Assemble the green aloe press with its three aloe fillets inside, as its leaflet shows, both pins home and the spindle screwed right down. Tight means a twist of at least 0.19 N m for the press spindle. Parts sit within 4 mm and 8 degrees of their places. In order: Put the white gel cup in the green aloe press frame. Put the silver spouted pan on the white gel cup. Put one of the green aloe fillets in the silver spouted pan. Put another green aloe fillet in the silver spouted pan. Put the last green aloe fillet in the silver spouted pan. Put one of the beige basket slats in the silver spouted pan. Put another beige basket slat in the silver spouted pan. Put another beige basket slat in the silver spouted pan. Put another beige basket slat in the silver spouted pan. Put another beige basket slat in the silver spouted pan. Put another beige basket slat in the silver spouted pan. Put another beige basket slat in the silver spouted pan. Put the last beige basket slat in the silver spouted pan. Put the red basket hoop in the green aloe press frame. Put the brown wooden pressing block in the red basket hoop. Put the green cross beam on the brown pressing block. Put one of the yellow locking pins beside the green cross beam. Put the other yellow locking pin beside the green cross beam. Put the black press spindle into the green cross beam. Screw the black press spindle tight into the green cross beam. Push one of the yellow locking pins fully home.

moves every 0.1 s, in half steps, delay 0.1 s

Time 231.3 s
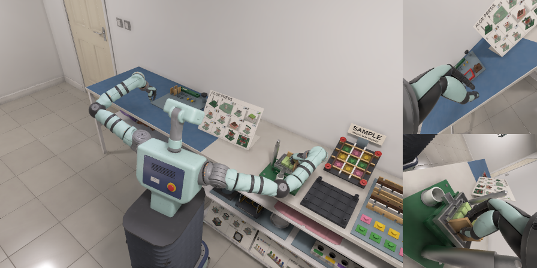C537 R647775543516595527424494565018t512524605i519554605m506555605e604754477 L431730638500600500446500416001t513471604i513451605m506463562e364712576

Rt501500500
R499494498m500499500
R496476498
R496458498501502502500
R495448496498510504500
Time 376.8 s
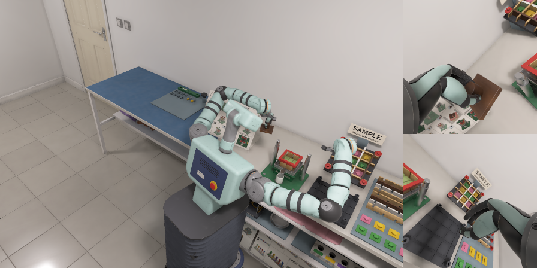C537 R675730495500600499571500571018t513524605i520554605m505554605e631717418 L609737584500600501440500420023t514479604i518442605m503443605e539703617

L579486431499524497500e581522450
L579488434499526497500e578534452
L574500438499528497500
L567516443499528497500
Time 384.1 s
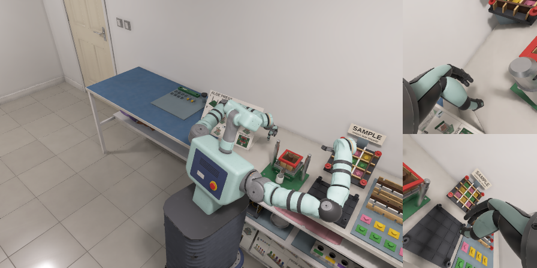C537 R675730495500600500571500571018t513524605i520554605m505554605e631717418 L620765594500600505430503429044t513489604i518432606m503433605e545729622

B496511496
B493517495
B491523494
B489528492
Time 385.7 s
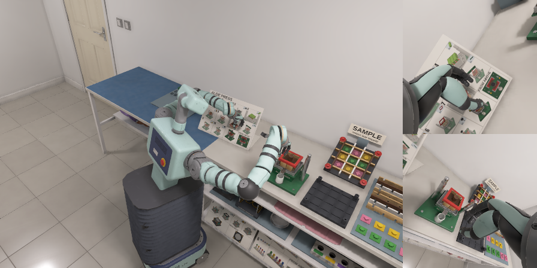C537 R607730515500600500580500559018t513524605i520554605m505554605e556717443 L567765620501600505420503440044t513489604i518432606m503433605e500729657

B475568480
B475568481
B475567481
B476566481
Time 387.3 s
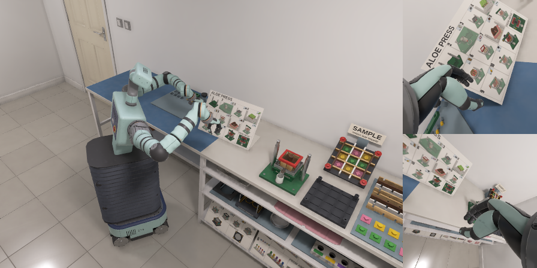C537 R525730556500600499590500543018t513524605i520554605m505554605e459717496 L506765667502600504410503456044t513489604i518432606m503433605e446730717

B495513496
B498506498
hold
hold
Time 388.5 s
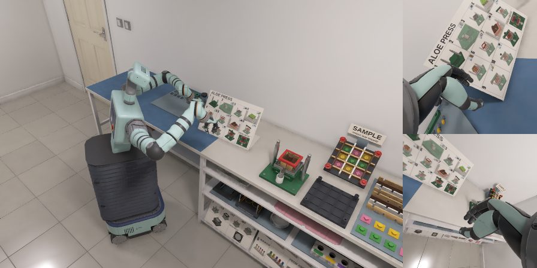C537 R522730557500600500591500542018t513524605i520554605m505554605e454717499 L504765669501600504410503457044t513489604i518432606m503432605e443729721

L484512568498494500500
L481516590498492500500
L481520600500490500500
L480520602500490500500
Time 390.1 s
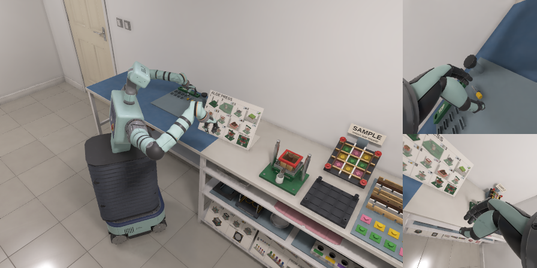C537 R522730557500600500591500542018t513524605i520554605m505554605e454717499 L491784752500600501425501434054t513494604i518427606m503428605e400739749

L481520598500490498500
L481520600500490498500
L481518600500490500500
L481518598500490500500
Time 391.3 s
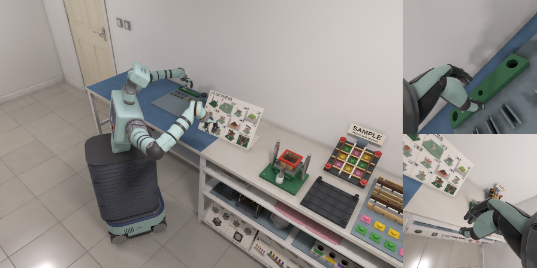C537 R522730557500600500591500542018t513524605i520554605m505554605e454717499 L484794801500600500437500422054t513494604i518427606m503428605e403746748

hold
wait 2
L501496496
hold
hold
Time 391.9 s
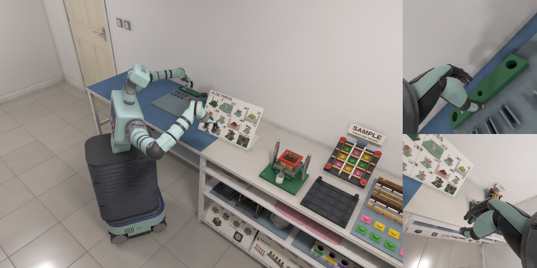C537 R522730557500600500591500542018t513524605i520554605m505554605e454717499 L484794800500600500437500422054t513494604i518427606m503428605e403746748

hold
L496508499
L496520499500500498500
L496526499
L498526498
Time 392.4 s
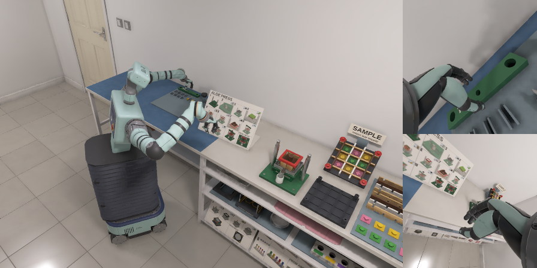C537 R522730557500600500591500542018t513524605i520554605m505554605e454717499 L484797800500600500437500422054t513494604i518427606m503428605e403747748

L498520498
L498514500
L498506500
hold
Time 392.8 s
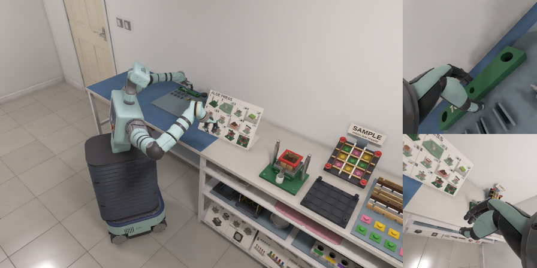C537 R522730557500600500591500542018t513524605i520554605m505554605e454717499 L484802800501600500437500422054t513494604i518427606m503428605e404750748

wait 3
Lt500494500i500504500m500506500
Lt500488500i500510500m500511500
Lt500488500i500511500m500512500
Lt500490500i500511500m500506500
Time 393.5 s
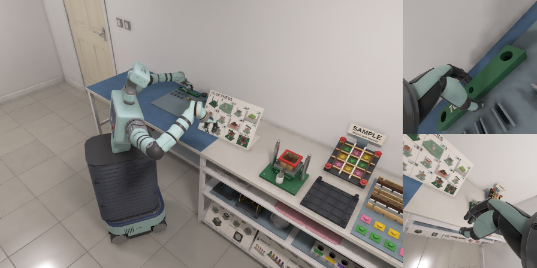C537 R522730557500600500591500542018t513524605i520554605m505554605e454717499 L484803800501600500437500422045t513489605i518431606m503433606e404750747

Lt500502500i500506500m500503500
Lt500496499i499503499m500503499
Lt501486497i499508498m500506498
Lt502476494i499513496m500508497
L497496497t502475493i500515496m501508497
Lt502474493i500516496m501510497
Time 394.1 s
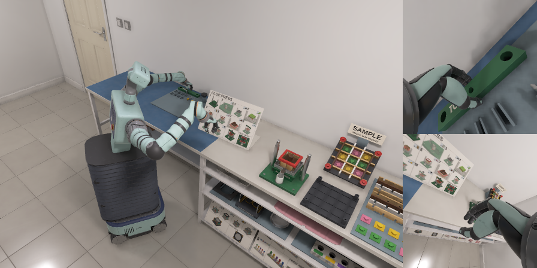C537 R522730557500600499591500542018t513524605i520554605m505554605e454717499 L484803800500600500437500422033t512485604i518439605m503439605e404750747

Lt502475493
hold
L498492498
L498488498
L498476498
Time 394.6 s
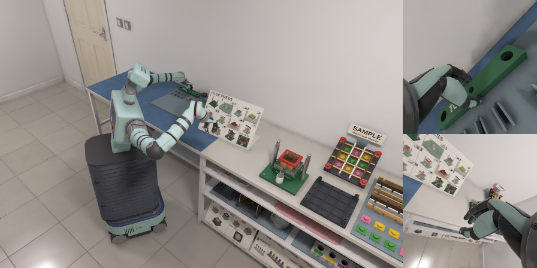C537 R522730557500600499591501542018t513524605i520554605m505554605e454717499 L484802800500600500437500422032t513484604i518439605m504439605e403750748

L498460498
L497456497
L497460497
L498470498
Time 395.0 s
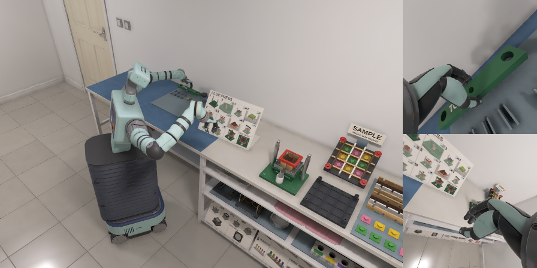C537 R522730557500600499591500542018t513524605i520554605m505554605e454717499 L484796800500600500437500422032t512484604i519440605m504439605e403747748

hold
hold
hold
hold
hold
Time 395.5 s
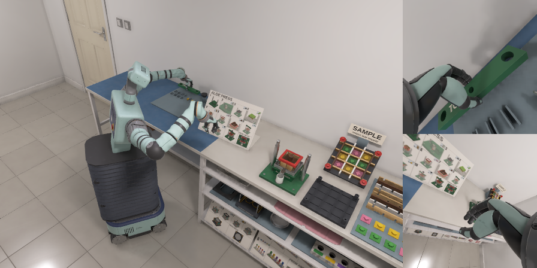C537 R522730557500600499591501542018t513524605i520554605m505554605e454717499 L484794800501600500437500422032t512484604i519440605m504439605e403746748

hold
L497492497
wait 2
L497478497
L497458497
L497430497
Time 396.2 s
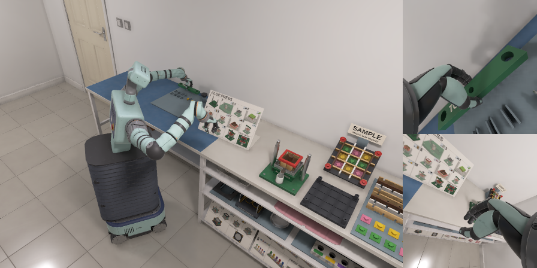C537 R522730557500600499591501542018t513524605i520554605m505554605e454717499 L484793800501600500437500422032t512484604i519440605m504439605e402746748

L498408498
L499400496t503475493
L499398496
L498398498
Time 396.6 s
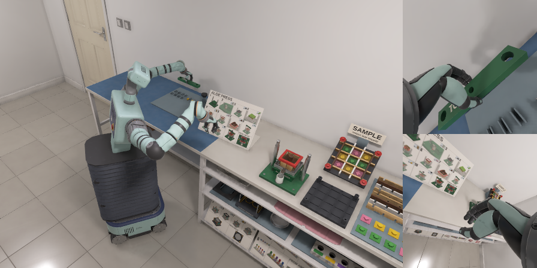C537 R522730557500600499591500542018t513524605i520554605m505554605e454717499 L484776800501600500437500422032t513484604i519440605m504439605e402739749

L498402498
L497424497e522466492
L497450497
L497472497
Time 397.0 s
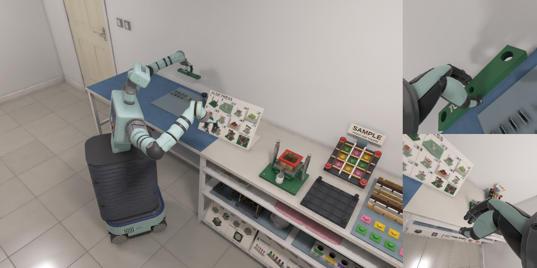C537 R522730557500600499591501542018t513524605i520554605m505554605e454717499 L484757800501600500437500422032t513484604i519440605m504439605e406731747

hold
hold
hold
hold
B501497498
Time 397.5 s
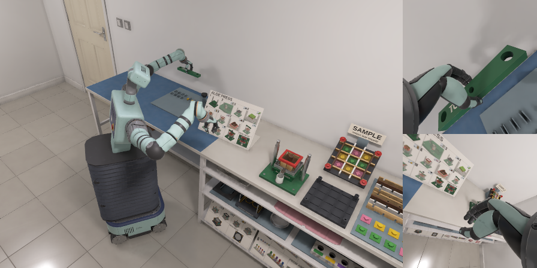C537 R522730557500600499591501542018t513524605i520554605m505554605e454717499 L484755800500600500437500422032t513484604i519440605m504439605e406730747

B505490494
L501492494 B510479487
B515468480
B519459475
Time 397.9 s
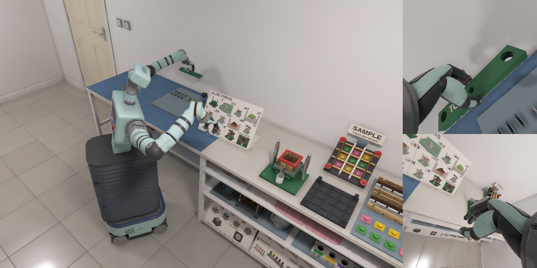C537 R523729552500600499592500540018t513524605i520554605m505554605e455717494 L490755796501600499435500424032t513484604i519440605m504439605e413730743

B522451470
B523445466
B525442465
B525442464
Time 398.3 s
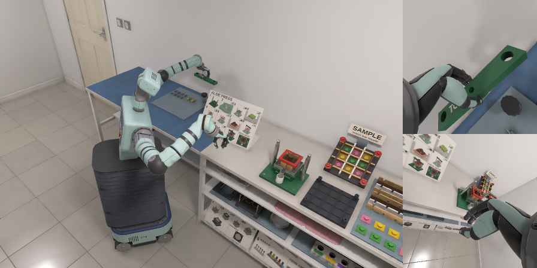C537 R534730522499600499595501532018t513524605i520554605m505554605e460717471 L524755767500600500429500430032t513484604i519440605m504439605e440730722

B524444465
B523448468
B521454472
B517463477
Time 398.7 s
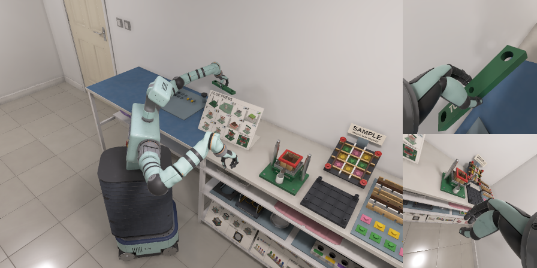C537 R542730486499600500598501522018t513524605i520554605m505554605e463717444 L557754731500600500422500438032t513484604i519440605m504439605e469730696

B512473483
B507484490
B504493495
B507494495
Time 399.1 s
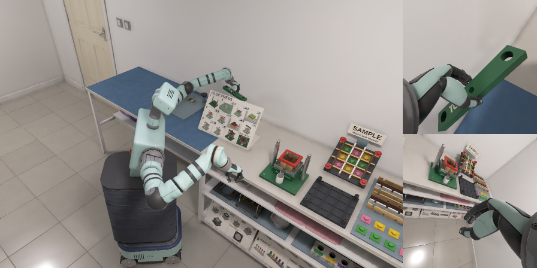C537 R545730467499600500599501516018t513524605i520554605m505554605e463717430 L573754711500600500419500442032t513484604i519440605m504439605e483730681

B515488489
B524480482
B533473476
B540467471
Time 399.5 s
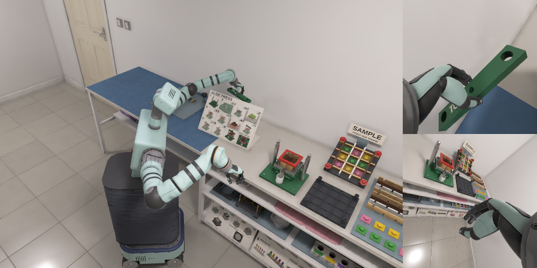C537 R547729461500600499599500513018t513524605i520554605m505554605e466717424 L583755704501600499417500445032t513484604i519440605m504439605e495730674

B544463468
B546460466
B547459464
B547460465
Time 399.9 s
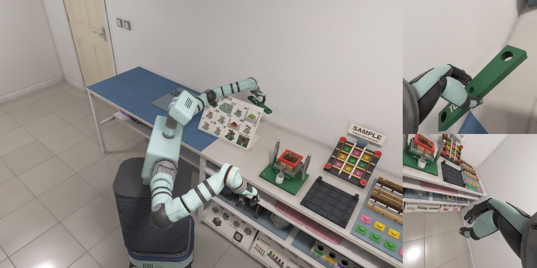C537 R558730432499600499600501503018t513524605i520554605m505554605e472717405 L618755671500600500412500453032t513484604i519440605m504439605e525730652

B544463467
B539467471
B532473476
B524480482
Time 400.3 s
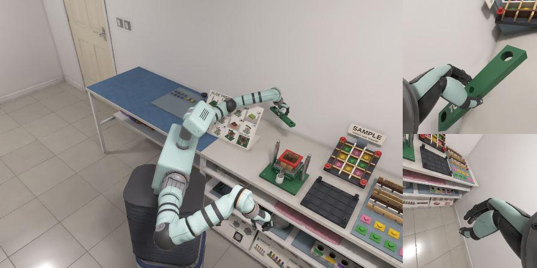C537 R565731404499600500600501493018t513524605i520554605m505554605e477717386 L649755635500600500407500462032t513484604i519440605m504439605e554730626

B515487489
hold
hold
hold
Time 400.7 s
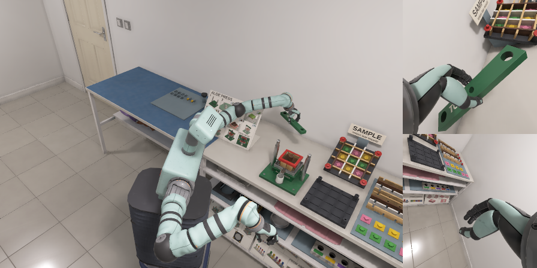C537 R567730393499600500599501490018t513524605i520554605m505554605e478717378 L659754621500600500406500465032t513484604i519440605m504439605e564730616

hold
hold
hold
hold
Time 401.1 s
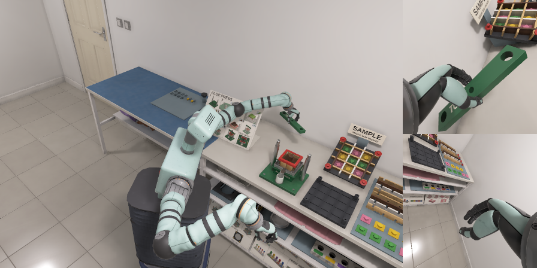C537 R566730394499600500599501490018t513524605i520554605m505554605e478717379 L658755622500600500406500466032t513484604i519440605m504439605e564730616

hold
hold
hold
L494490481500496500500
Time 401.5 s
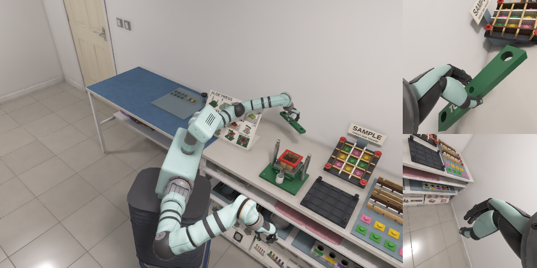C537 R566730394500600500599500490018t513524605i520554605m505554605e478717379 L658754622500600500406500465032t513484604i519440605m504439605e564730616

L489486461500492500500
L483478438500488500500
L478474417500484500500
L476472405498480501500
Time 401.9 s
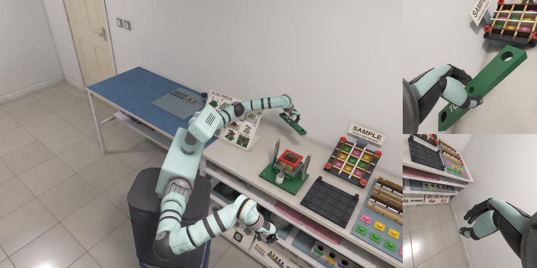C537 R567730394499600500599501490018t513524605i520554605m505554605e478717379 L656753614500600500408500460032t513484604i519440605m504439605e563729616

L477470402498480501500
L479472401499480503500
L478472404499480503500
L478472404500480500500
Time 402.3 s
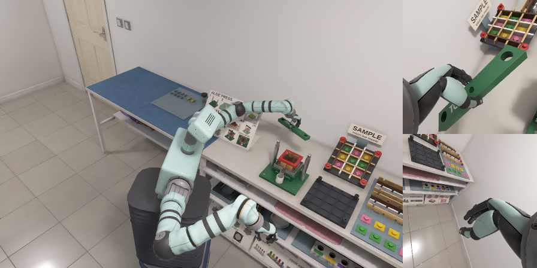C537 R566730394499600500599501490018t513524605i520554605m505554605e478717379 L651748594500600499415500447032t513484604i519440605m504439605e566727612

L477472402500480500500
L476474405499474503500
L477478407499472503500
L477486408498476501500
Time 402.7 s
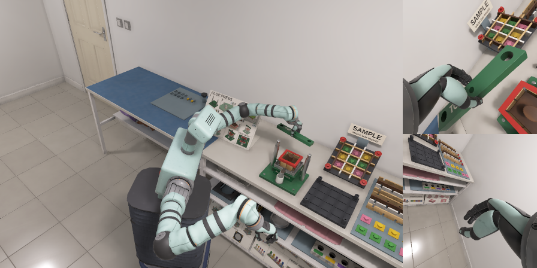C537 R566730394499600500599501490018t513524605i520554605m505554605e478717379 L647744573500600499426499433032t513484604i519440605m504439605e572722602

L480496416498482501500
L485510442500488500500
L490518470500492500500
L494510489
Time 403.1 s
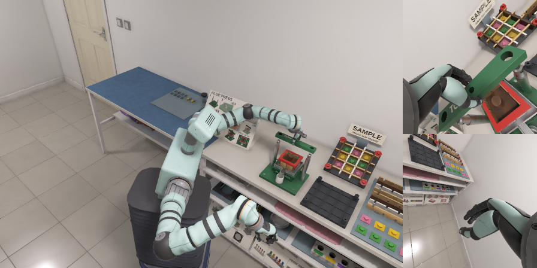C537 R566730393499600500599501490018t513524605i520554605m505554605e478717379 L643745556500600499436499423032t513484605i519440605m504439605e576717591

L496500499498498501500
hold
hold
L497496503500504500500
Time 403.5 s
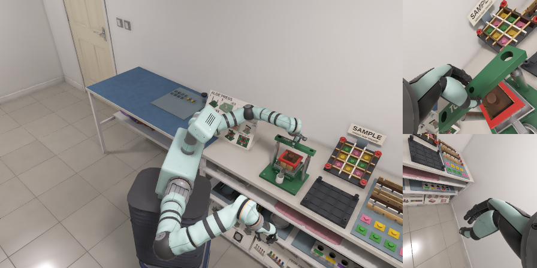C537 R566730394499600500599500490018t513524605i520554605m505554605e478717379 L642747554500600498438498421032t513484605i519440605m504439605e576718590

L497500503501506497500
L497502503
L497502503
L496502501
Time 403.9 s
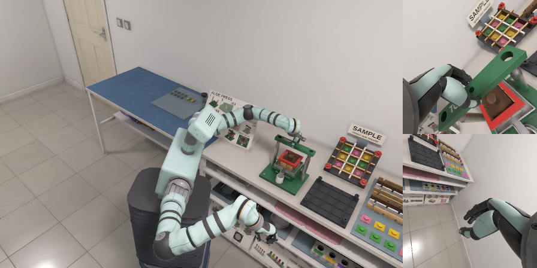C537 R566730394499600500599500490018t513524605i520554605m505554605e478717379 L642748555501600499436500423032t513484605i519440605m504439605e576719591

L496504501
L496506501
L497508503
L497512503
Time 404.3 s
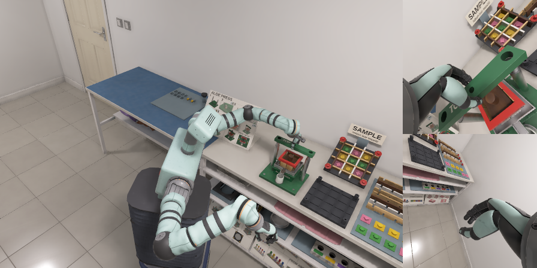C537 R566730394499600500599500490018t513524605i520554605m505554605e478717379 L642750555501600499436499423032t513484605i519440605m504439605e576720592

L496518501
L496520501t501475493i499515496m499509498
L496518501
L496512501
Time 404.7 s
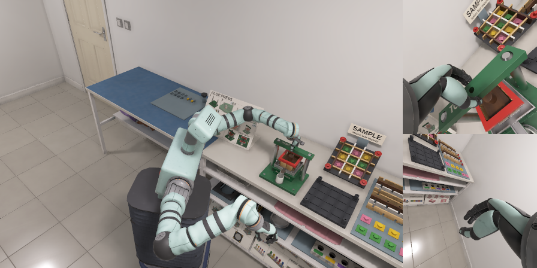C537 R566730394499600500599500490018t513524605i520554605m505554605e478717379 L642755555501600499436500423032t513484604i519440605m504439605e577722593

L496508501
L496502501
hold
hold
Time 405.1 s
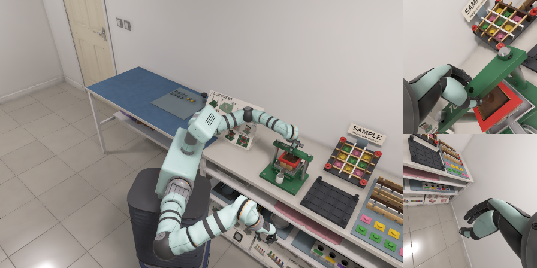C537 R566730394500600500599500490018t513524605i520554605m505554605e478717379 L642758555501600499436500423032t513484604i518440605m503439606e577724593

L498498501t500487498i500508499m500505499
Lt501500500i500500501m500501500
Lt500501500i500499500m500499500
Lt500501500i500498500m500498500
Lt500501500i500498499m500498500
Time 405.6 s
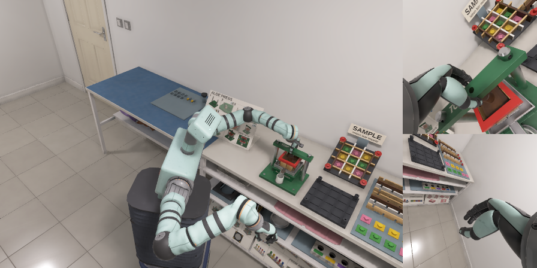C537 R566730394500600500599500490018t513524605i520554605m505554605e478717379 L642758555501600499436500423036t513486605i518438606m503438606e577724593

Lt500502500i500497500m500497500
Lt500507500i500493500m500492500
Li500492500m501492500
Lm501494499
hold
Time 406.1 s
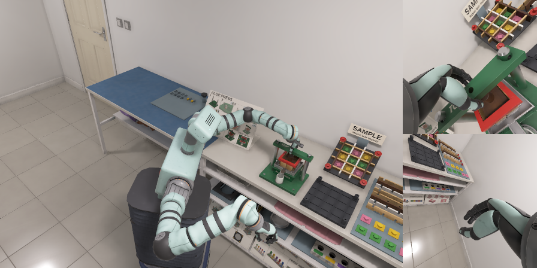C537 R566730393500600500599500490018t513524605i520554605m505554605e478717379 L642758555501600499436499423048t513492605i518431606m503431606e577724593

Li499499500
hold
Lt500499500
hold
L497486503
L495470504
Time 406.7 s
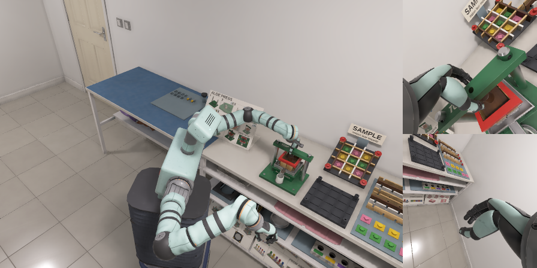C537 R566730394500600500599500490018t513524605i520554605m505554605e478717379 L642758555501600499436499423052t513493605i518428606m503428605e577724593

L487458511500506500500
L472456522500518500500
L457458536500528500500
L445462548501532502500
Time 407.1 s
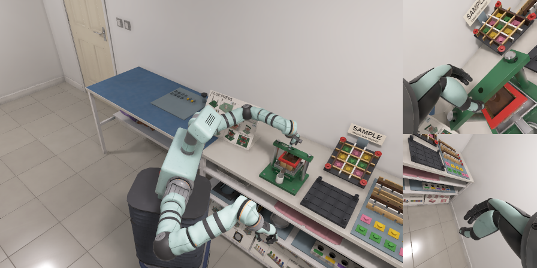C537 R566730393499600500599501490018t513524605i520554605m505554605e478717379 L639751557501600499431500427052t513493605i517428606m503428605e574720597

L438468553501534502500
L436476553499536503500
L439482550499536503500
L448486545501536502500
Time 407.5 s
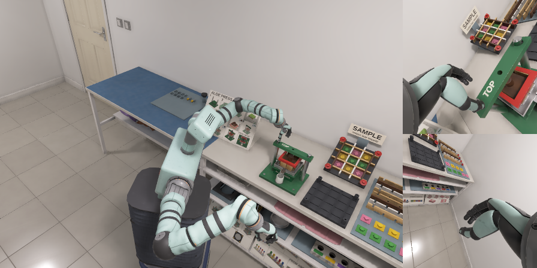C537 R566730394500600500599500490018t513524605i520554605m505554605e478717379 L627744568501600499415500447052t513493605i517428606m503428605e563719614

L453490541501536502500
L451492542499534503500
L448494545498534501500
L445496548500536500500
